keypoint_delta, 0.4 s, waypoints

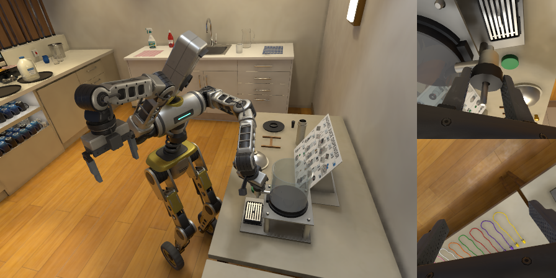R -293 426 539, 0 100 0, 63 0 77, 110. L 147 743 747, 30 90 33, -74 0 68, 41. Base. Camera 941, -4 55 83, 100 8 0

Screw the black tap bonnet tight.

R500500500 L497500504514500493500500492 B500500500
